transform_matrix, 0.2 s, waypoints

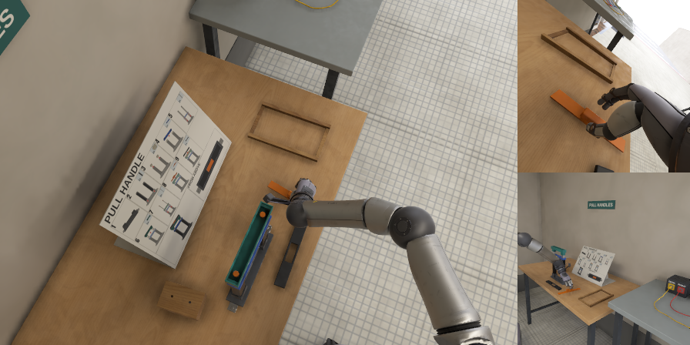R 578 -355 42, 24 3 -97, 11 -99 0, 37, tips 13 15 104, 20 64 106, 5 64 105, -8 34 55. Base. Camera 386 81 1349, 22 -30 -93, -78 -62 1
matrix: 0.965 0.112 0.238 0.578 0.108 -0.994 0.030 -0.355 0.240 -0.003 -0.971 0.042; gripper: 0.037; thumb: 0.013 0.015 0.104; index: 0.020 0.064 0.106; middle: 0.005 0.064 0.105; ring: -0.008 0.034 0.055
base: 0.000 0.000 0.000

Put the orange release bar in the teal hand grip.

matrix: 0.964 0.112 0.241 0.578 0.107 -0.994 0.034 -0.355 0.243 -0.007 -0.970 0.023; thumb: 0.013 0.014 0.105; middle: 0.006 0.064 0.106
base: 0.001 -0.001 0.000
